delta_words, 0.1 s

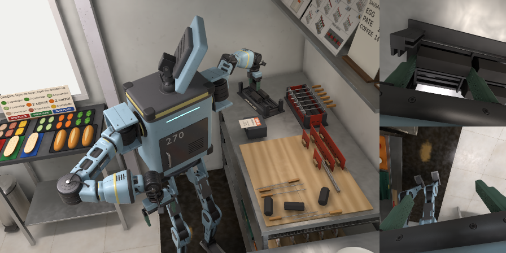R -267 1203 963, 0 100 0, -85 0 -53, 110. L 281 1271 2032, -1 100 0, 39 1 -92, 85. Base. Camera 1337, -7 61 79, 99 12 0

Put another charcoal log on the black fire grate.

R right 0 L down 1 tipaway 0 close 9 B500500500
